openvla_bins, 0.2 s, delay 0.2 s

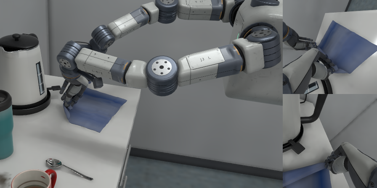R -214 -50 1236, -10 89 44, -57 -41 71, 0, tips 15 36 125, 21 49 125, 4 48 125, -13 47 121, -28 49 109. L -235 29 1093, -48 77 41, -39 23 -89, 0, tips 15 -41 123, 21 -56 125, 4 -56 125, -12 -52 122, -28 -54 109. Camera 628, 11 -86 -49

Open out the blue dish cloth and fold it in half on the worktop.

149 119 112 125 139 135 1 128 128 128 128 128 128 128 128 128 128 128 128 128 128 128 140 116 114 124 146 128 1 128 128 128 128 128 128 128 128 128 128 128 128 128 128 128
